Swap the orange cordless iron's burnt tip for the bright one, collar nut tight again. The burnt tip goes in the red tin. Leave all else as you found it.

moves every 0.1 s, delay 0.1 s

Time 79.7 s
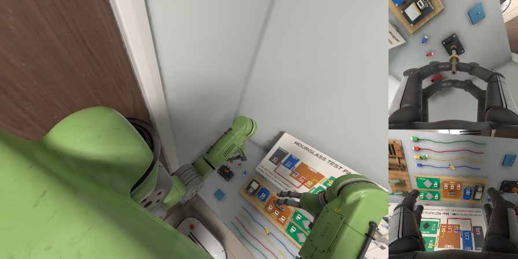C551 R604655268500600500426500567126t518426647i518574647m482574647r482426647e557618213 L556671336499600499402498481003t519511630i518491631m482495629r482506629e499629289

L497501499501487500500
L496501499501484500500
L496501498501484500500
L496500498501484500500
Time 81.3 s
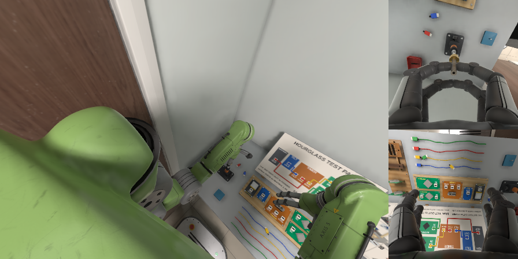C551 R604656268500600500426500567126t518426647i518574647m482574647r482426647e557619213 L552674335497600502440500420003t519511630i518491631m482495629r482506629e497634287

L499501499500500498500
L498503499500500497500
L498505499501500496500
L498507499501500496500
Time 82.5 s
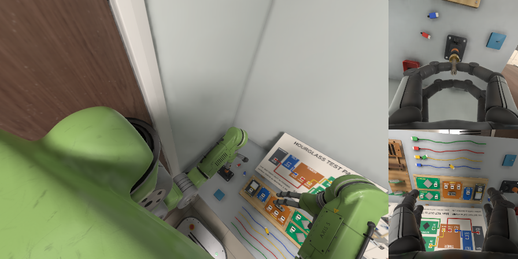C551 R604656268500600500426500567126t518426647i518574647m482574647r482426647e557619213 L552684335503600502440503420003t519511630i518491631m482495629r482506629e493641285

L500503500t500498499i500504498m500503498r500497498
Lt500501500i500499500m500499500r500501500
Lt500501500
L499499499t500502500i500498500m500498500r500502500
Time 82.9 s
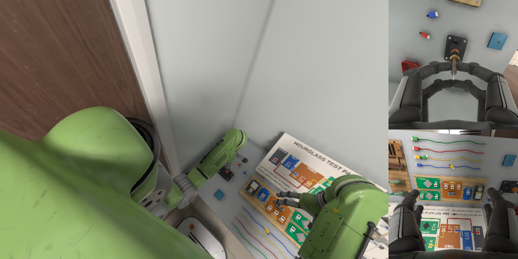C551 R604656268500600500426500567126t518426647i518574647m482574647r482426647e557619213 L552685335503600502440504420005t519511630i518490631m482494630r482507629e493641285

Lt500502500i500498500m500498500r500502500
Lt500506500i500494500m500493500r500507500
Lt500510500i500489500m500487501r500512501
Lt500507500i500491500m500488501r500511501
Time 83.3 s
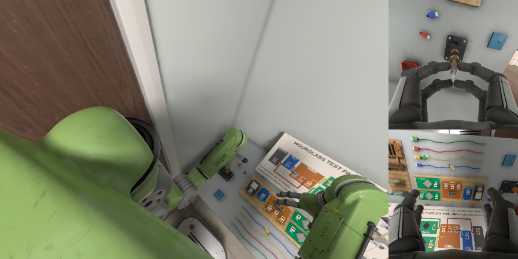C551 R604656268500600500426500567126t518426647i518574647m482574647r482426647e557619213 L552685335503600502440504420011t519515630i518488631m482491630r482510630e493641285

Lr500508501
Lm500496500
hold
hold
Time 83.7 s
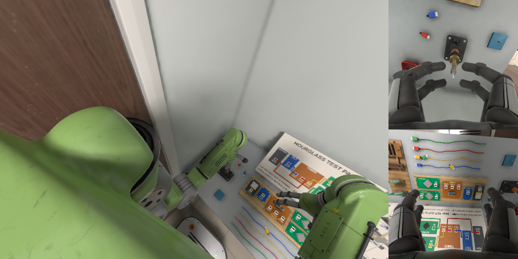C551 R604656268500600500426500567126t518426647i518574647m482574647r482426647e557619213 L552685335503600502440504420027t519522630i518479631m482479631r482521631e493641285

L499502499499500501500
L499504499
L499506499499500502500
L499507499499500502500
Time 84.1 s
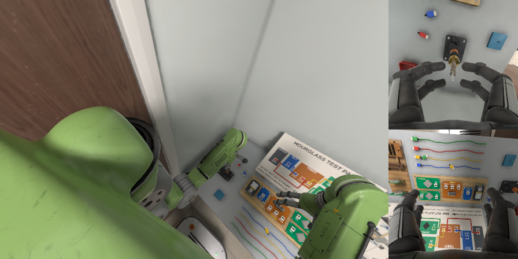C551 R604656268500600500426500567126t518426647i518574647m482574647r482426647e557619213 L552687334502600501440502420027t519522630i518479631m482479631r482521631e494641285

L500509499499500501500
L500510499
L499509499
L499507500
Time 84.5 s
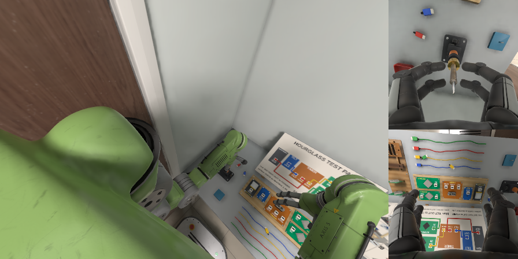C551 R604656268500600500426500567126t518426647i518574647m482574647r482426647e557619213 L552691334500600500440500420027t519522630i518479631m482479631r482521631e494642285

hold
hold
hold
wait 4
L499500499500501500500t500495500i500504500m500503500r500496500
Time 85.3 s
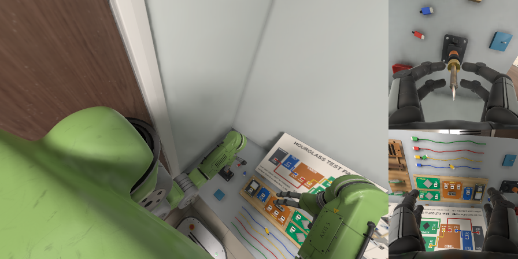C551 R604656268500600500426500567126t518426647i518574647m482574647r482426647e557619213 L552692334500600500440500420027t519522630i518479631m482479631r482521631e494642285

Lt500493500i500506500m500505500r500495500
Lr500495500
Li500506500m500505500r500495500
Lt500503500i500501499m500505500r500495500
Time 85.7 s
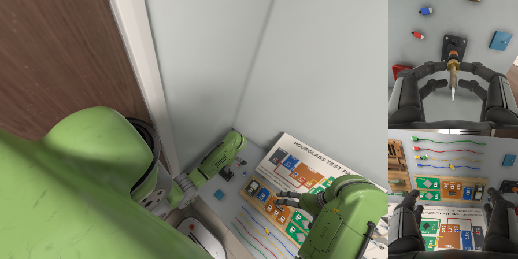C551 R604656268500600500426500567126t518426647i518574647m482574647r482426647e557619213 L552692334500600500439500421017t519516631i518483631m482483631r482517631e494643285

L500499499500501500500m500505500
L500499500500506500500t500499498i500506497m500503498r500496498
L501499501500513499500t500494497i500511495m500506496r500493496
L502499501500523499500t500491496i500514493m500509494r500490494
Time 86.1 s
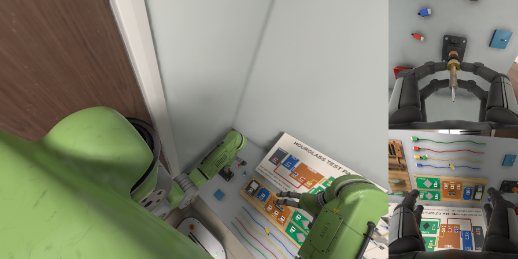C551 R604656268500600500426500567126t518426647i518574647m482574647r482426647e557619213 L552692335500600500434500424017t519517630i518484631m482488630r482512630e494642285

L503499502500534500500r500492495
L505499502500546500500t500491496i500515493m500507497r500494497
L507499501501554500500
L508499500501558500500
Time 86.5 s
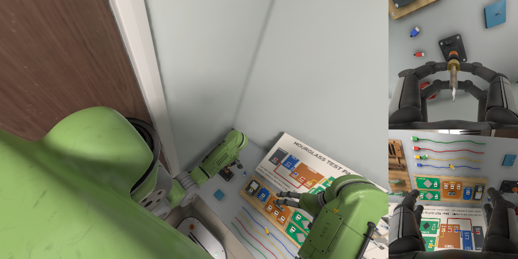C551 R604656268500600500426500567126t518426647i518574647m482574647r482426647e557619213 L554692336500600500404500470014t519516630i518485631m482493626r482506627e495641286

L508500498500559500500i500515492
L508500496500559500500
L507500495500559500500
L505500493500559500500
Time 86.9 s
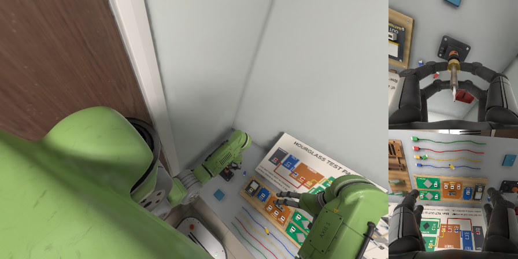C551 R604656268500600500426500567126t518426647i518574647m482574647r482426647e557619213 L558692336500600500410500544014t519516630i518485631m482494627r482506627e498638288

L504500492500559500500
L502500491501559499500
L501499490501559499500
L498500490500558500500
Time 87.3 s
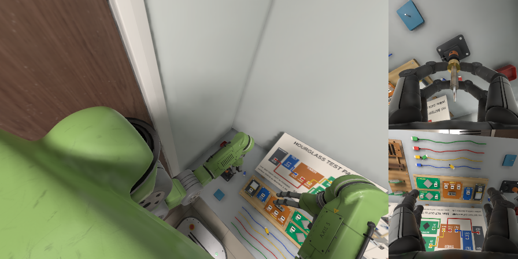C551 R604656268500600500426500567126t518426647i518574647m482574647r482426647e557619213 L560692332500600500486500599014t519516630i518485631m482494627r482506627e498636287

L497500491500559500500
L495500492500559500500
L493500493500559500500t499492496i500514493m500504498
L492500494500559500500
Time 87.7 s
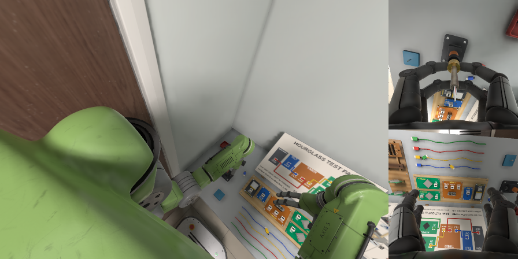C551 R604656268500600500426500567126t518426647i518574647m482574647r482426647e557619213 L559692329500600500566500575014t519516630i518485631m482494627r482506627e496635285

L491500495500559500500
L491500497500559499500
L490500499500558499500
L490500501500559500500
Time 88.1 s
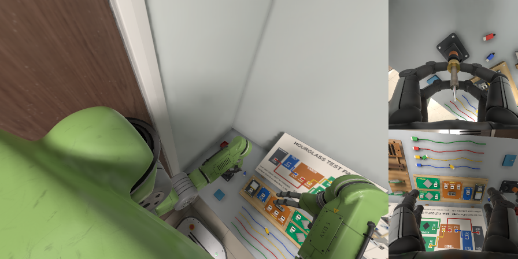C551 R604656268500600500426500567126t518426647i518574647m482574647r482426647e557619213 L556692327501600500600499499014t518515630i518485631m482494627r482506627e493633282

L491500503500559500500r500496498
L492500504500559500500t501493496m500503498
L493500506501557500500
L495500506501550500500
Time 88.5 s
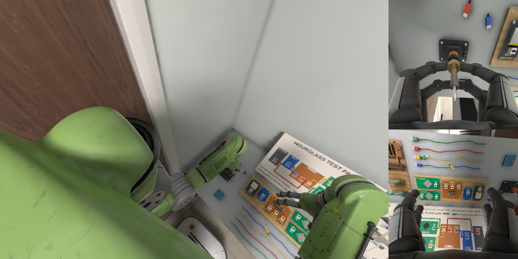C551 R604656268500600500426500567126t518426647i518574647m482574647r482426647e557619213 L552693329500600500564500423014t518516630i518486631m482494627r482506627e491630282

L497500505500541500500t500494497i500510495m500503499r500497499
L498500503500529500500t500498500i500504499m500501500r500499500
L499500501500518500500t500501500i500499500m500499500r500501500
L500500499500504500500i500499500r500502500
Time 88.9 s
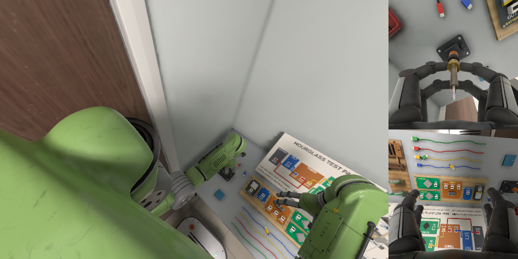C551 R604656268500600500426500567126t518426647i518574647m482574647r482426647e557619213 L551693331501600500516500401015t519516631i518485632m482493627r482506627e491628282

L500500498500490500500t500502500i500499500m500498500r500502500
L500499496500477500500t500503500i500498500m500497500r500503500
L501499494500466500500t500506501i500495500m500492501r500508501
L503499493500454500500t500505500i500493499m500489502r500511502
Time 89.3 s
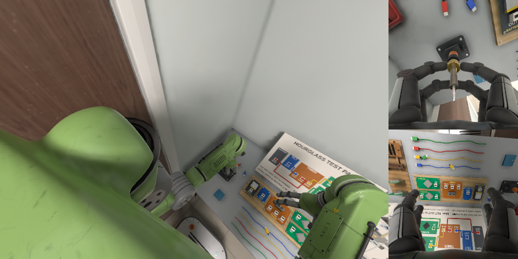C551 R604656268500600500426500567126t518426647i518574647m482574647r482426647e557619213 L551692330501600500535500406020t519519630i518483632m482491627r482509628e491628282

L505499493500446500500t500502500i500496499m500490502r500510502
L507499494500442500500m500493502r500507502
L508500495500441500500
L508500497499441500500i500501500m500498501r500502501
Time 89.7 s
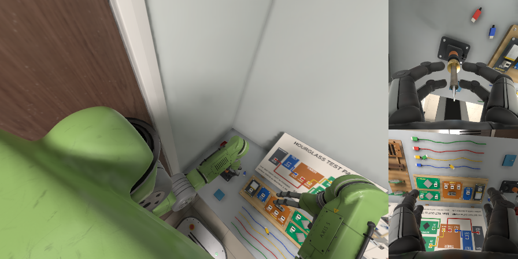C551 R604656268500600500426500567126t518426647i518574647m482574647r482426647e557619213 L554692328500600500591500459028t519522631i518478631m482480630r482520630e491631282

L508500499499441500500
L508499501500441500500
L508499503500441500500r500501500
L507499505500442500500
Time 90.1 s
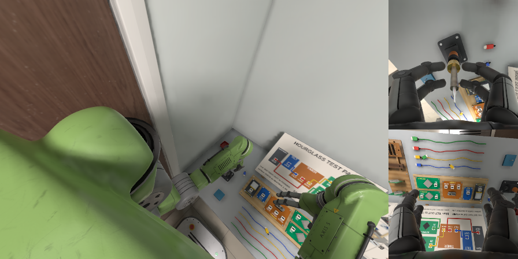C551 R604656268500600500426500567126t518426647i518574647m482574647r482426647e557619213 L558693327500600500590500543027t519522631i518479631m482479630r482521630e494634283

L505499506500441500500
L503499507500441500500
L502499508500441500500
L500499509500441500500
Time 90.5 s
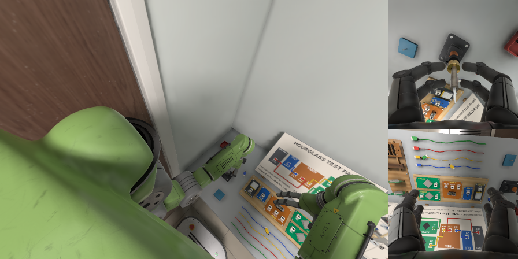C551 R604656268500600500426500567126t518426647i518574647m482574647r482426647e557619213 L560693330500600500535500594027t519522631i518479631m482479630r482522630e497637285

L498500508500441500500
L496500508500442500500
L495499507500441500500
L493499506500441500500
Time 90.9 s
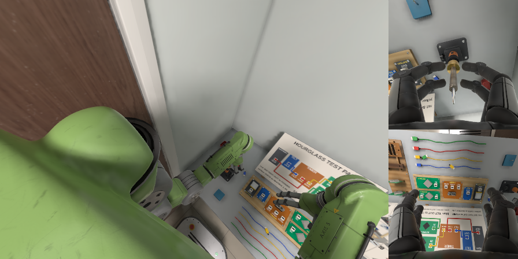C551 R604656268500600500426500567126t518426647i518574647m482574647r482426647e557619213 L559693334500600500443500582027t519522631i518479631m482479630r482522630e498639287

L492500504500441500500
L491500502500442500500
L490499501500441500500
L490499499500441500500
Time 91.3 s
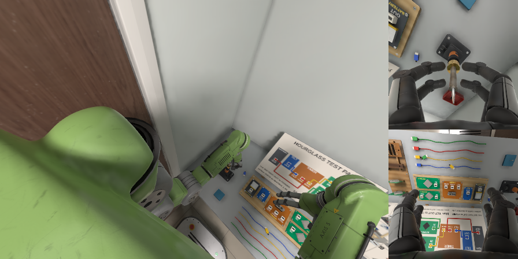C551 R604656268500600500426500567126t518426647i518574647m482574647r482426647e557619213 L556693336500600500400500510027t519522631i518479631m482479630r482522630e497641288

L491500497500443500500t500497500i500503500m500502500r500497500
L493500496500450500500t500495500i500505500m500508500r500492500
L494499496500459500500i500505500m500509500r500490500
L496499496500471500500t500496500i500505500m500504500r500495500
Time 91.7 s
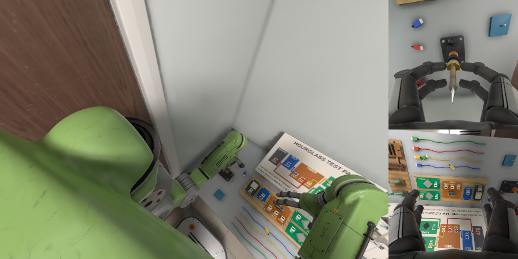C551 R604656268500600500426500567126t518426647i518574647m482574647r482426647e557619213 L553693335500600500423500437021t519518631i518482631m482483630r482517631e495644286

L497500497500481500500i500501500m500504500r500496500
L498500498500491500500t499500500
Lt500500498i500505497m500504498r500495498
Lt500497497i500510495m500508496r500492495
